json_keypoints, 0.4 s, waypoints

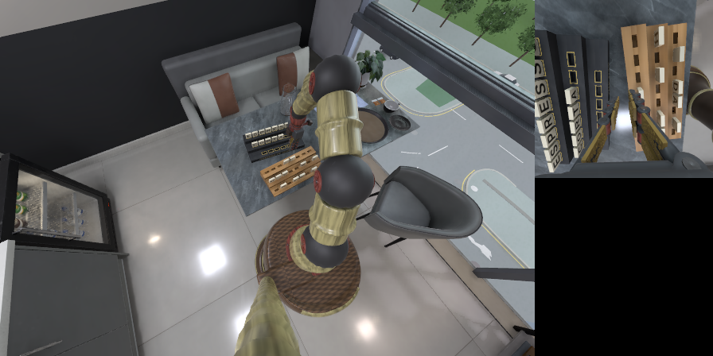R 594 -167 139, 0 0 -100, -99 -11 0, 19. Base. Camera 38 170 1017, 41 -14 -90, -31 -95 0
{"arm": {"points": [593.5, -167.5, 259.4, 613.3, -165.3, 139.5, 574.5, -169.7, 139.4]}, "base": [0.0, 0.0, 0.000]}

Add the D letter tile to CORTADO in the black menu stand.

{"arm": {"points": [437.1, -185.7, 214.9, 456.1, -181.2, 94.9, 417.8, -188.9, 94.9]}}
